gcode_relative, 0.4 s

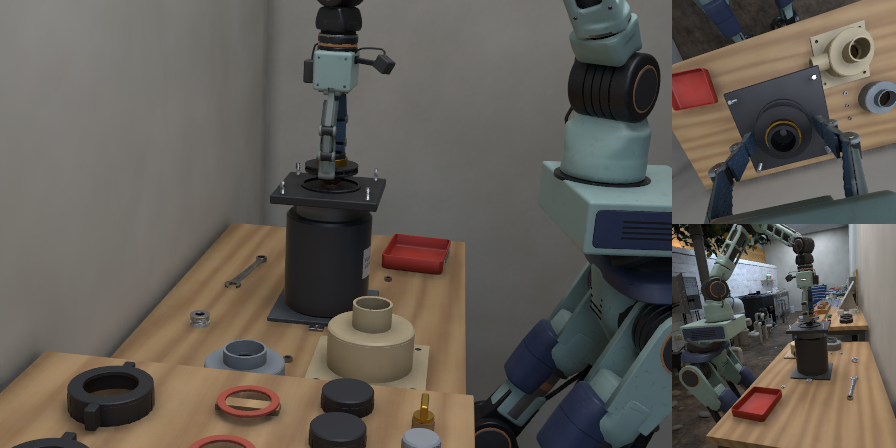R 459 -56 256, 0 0 -100, 19 98 0, 97. Camera 507 1360 571, -4 -96 -28, -100 3 4

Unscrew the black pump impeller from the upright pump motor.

G91 G1 X-0.4 Y-0.7 Z0.1 A0.0 B0.0 C-0.3 S57.1
